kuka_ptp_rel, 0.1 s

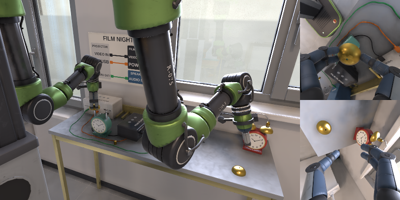R joints 13 8 100 -22 -106 -28, 574 -380 171, 59 -19 -79, 79 32 52, 52, tips 0 -35 146, 12 34 147, -12 34 147. L joints 13 -3 112 -18 -85 -147, 441 327 145, -13 -12 -98, 65 74 -17, 44, tips 0 30 129, 12 -31 131, -12 -31 131. Torso joints 696. Base. Camera -186 -409 578, 78 49 -38, 54 -84 2

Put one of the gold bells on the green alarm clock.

R: PTP_REL {A1 0.00, A2 -0.03, A3 0.06, A4 0.00, A5 -0.01, A6 -0.01}
R: GRIP(51.6)
L: PTP_REL {A1 0.08, A2 -0.08, A3 -0.20, A4 0.03, A5 0.30, A6 0.02}
L: GRIP(29.7)
